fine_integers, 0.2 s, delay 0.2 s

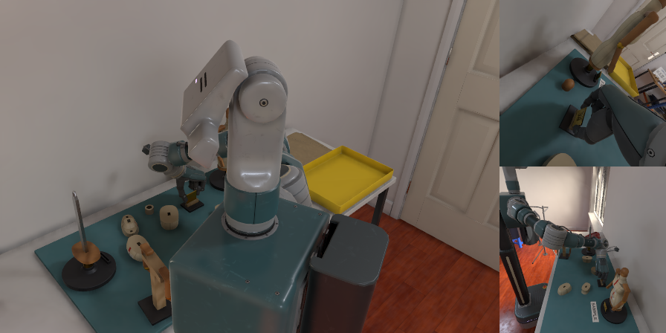R 479 -525 55, -3 -2 -100, -33 -94 3, 21, tips 14 23 124, 15 72 125, 6 45 63, -11 43 56, -22 42 51. Base. Camera -131 436 891, 33 -78 -54, -90 -42 5
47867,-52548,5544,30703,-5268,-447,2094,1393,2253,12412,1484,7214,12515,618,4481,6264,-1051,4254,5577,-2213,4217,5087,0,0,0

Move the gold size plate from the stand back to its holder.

47961,-52457,5213,30697,-5039,-1475,598,1515,3615,12128,1728,5835,12254,620,4486,6260,-1072,4279,5548,-2174,4214,5083,-2,-18,5
